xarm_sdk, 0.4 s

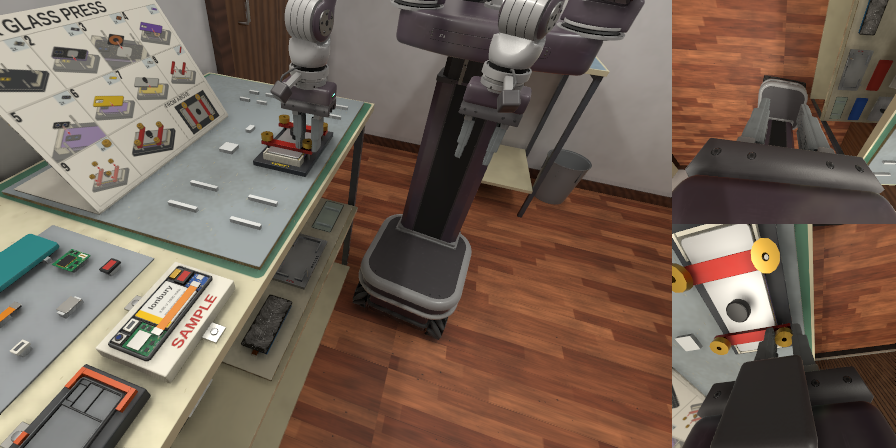R 472 -263 904, 1 -1 -100, -14 99 -1, 24. L 412 53 947, -1 -1 -100, 0 -100 1, 40. Base. Camera 1017 42 1253, -68 -28 -68, -43 90 6
right.set_servo_cartesian([472.0, -262.5, 904.0, -179.6, 0.3, -171.8])
right.set_gripper_position(221)
left.set_servo_cartesian([411.5, 53.2, 947.0, 179.7, 0.5, -0.1])
left.set_gripper_position(360)
base.move(0.0, 0.0, 0.0)

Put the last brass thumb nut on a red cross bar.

right.set_servo_cartesian([471.5, -261.8, 903.9, -179.7, 0.3, -160.5])
right.set_gripper_position(329)
left.set_servo_cartesian([411.6, 53.4, 946.9, 179.6, 0.6, -0.1])
base.move(0.1, 0.0, 0.0)
